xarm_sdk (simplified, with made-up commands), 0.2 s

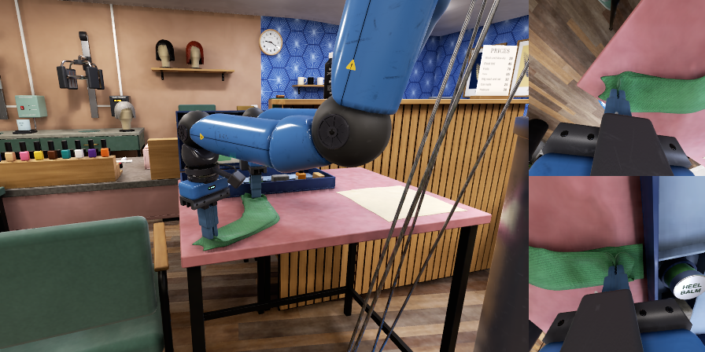R 514 -179 29, -1 0 -100, 68 -74 0, 3. L 461 115 30, -2 -7 -100, -24 -97 7, 2. Base. Camera 67 591 309, 46 -85 -25, -88 -47 0
right.set_servo_cartesian([513.7, -179.5, 28.8, -179.8, 0.6, 42.6])
right.set_gripper_position(23)
left.set_servo_cartesian([460.7, 114.8, 30.2, 175.8, 0.1, -13.9])
left.set_gripper_position(20)
base.move(0.0, 0.0, 0.0)

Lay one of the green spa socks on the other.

right.set_servo_cartesian([516.0, -179.0, 17.5, -179.9, 0.0, 42.6])
right.set_gripper_position(40)
left.set_servo_cartesian([463.0, 115.3, 17.9, 175.9, -0.1, -13.9])
left.set_gripper_position(0)
base.move(-0.1, 0.0, 0.0)
